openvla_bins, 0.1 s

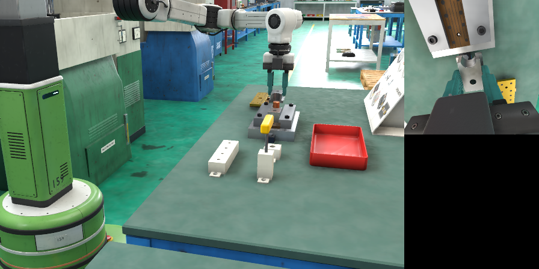R 246 -142 1427, 1 95 31, -96 -8 25, 35. Base. Camera 398, -1 -95 -31

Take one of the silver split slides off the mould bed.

122 132 138 128 129 128 0 128 128 128
